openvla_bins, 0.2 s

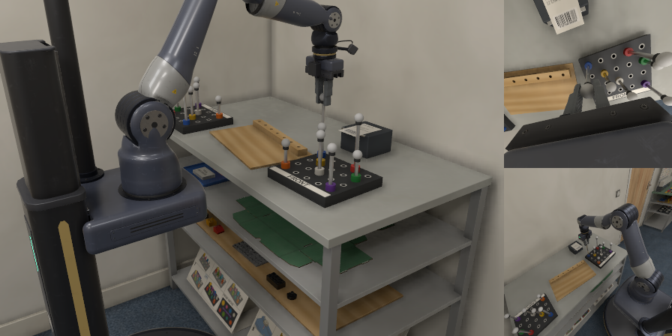R 205 -194 1349, 4 91 41, 54 33 -78, 23. Base. Camera 556, -2 -92 -39

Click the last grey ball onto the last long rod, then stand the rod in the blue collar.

128 131 130 128 128 128 30 128 128 128
